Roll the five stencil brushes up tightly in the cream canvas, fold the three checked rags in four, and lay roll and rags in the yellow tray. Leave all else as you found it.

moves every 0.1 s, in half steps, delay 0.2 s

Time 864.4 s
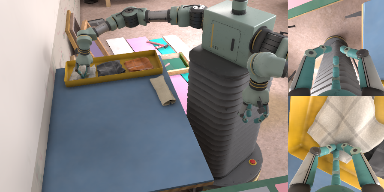C539 R399736599483598497597518516003t500491646i509505646m492505646e472664629 L588694452500600500409500458027t500521646i518489647m481489647e656643436

R505468507m500499500
R510464515
R513464523i499500500
R515468531
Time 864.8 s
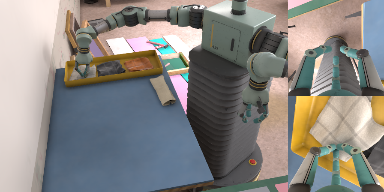C539 R399734600483598497597518516004t500491646i509505646m491505647e473662630 L588694452500600500409500458027t500521646i518489647m481489647e656643436

R514472533
R515476535
R517478536
R517484539
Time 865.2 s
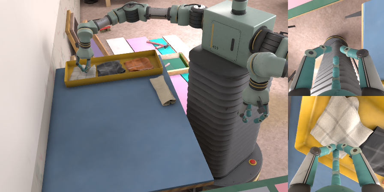C539 R401728604482598497597518516003t500491646i508505646m491504647e474659636 L588694452500600500409500458027t500521646i518489647m481489647e656643436

R516488541
R516494541
R516498541
R517500536
